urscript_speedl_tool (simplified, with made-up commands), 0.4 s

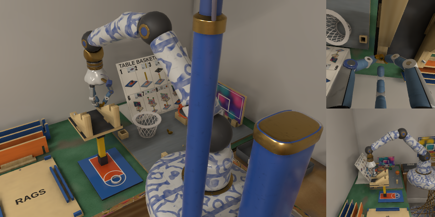R -249 629 1065, 1 100 0, -98 1 -20, 22, tips 0 -19 146, 18 10 147, -16 9 146. Base. Camera 1657, 1 53 85, 100 -1 0

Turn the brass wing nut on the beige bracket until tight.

speedl(in_tool([-0.003, -0.018, 0.000, -0.01, 0.00, 1.97]), a=5)
rq_move(217)
set_thumb([0.000, 0.000, 0.000])
set_index([0.000, 0.000, 0.000])
set_middle([0.000, 0.000, 0.000])
set_base([0.000, 0.000, 0.000])
